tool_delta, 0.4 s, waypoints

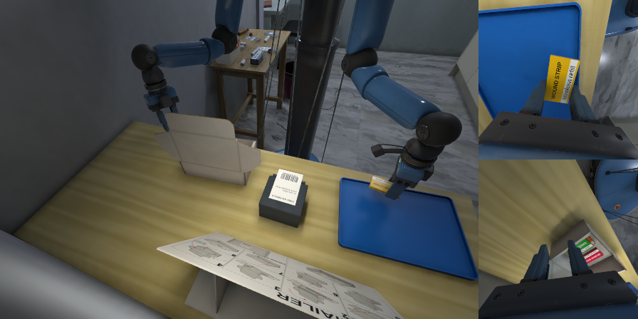R -275 490 619, 11 97 -21, 79 4 61, 36. L 408 574 371, 0 100 0, 53 0 85, 44. Base. Camera 635, -6 75 66, 100 7 0

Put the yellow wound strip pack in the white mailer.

R500501500500500501500 L595486450500501526499 B500500500
